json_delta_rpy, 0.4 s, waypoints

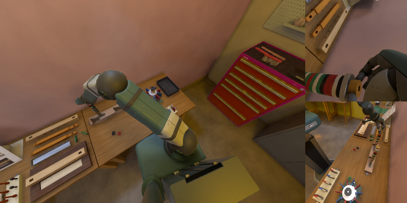R 584 471 295, 60 -8 -80, 14 99 0, 14, tips 17 26 107, 18 66 108, 6 43 74. Base. Camera 5 150 978, 51 -18 -84, -33 -94 0

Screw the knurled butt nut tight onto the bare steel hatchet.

{"arm": {"position": {"x": 2.0, "y": 0.6, "z": 1.5}, "rotation": {"roll": -1.6, "pitch": -9.2, "yaw": 5.7}, "grip": 0.10, "thumb": {"thumb_x": -0.2, "thumb_y": 2.6, "thumb_z": -2.3}, "index": {"index_x": 0.1, "index_y": -5.4, "index_z": -2.3}, "middle": {"middle_x": 0.0, "middle_y": 0.0, "middle_z": -2.5}}, "base": {"forward": 0.1, "left": 0.0, "turn_left": 0.0}}
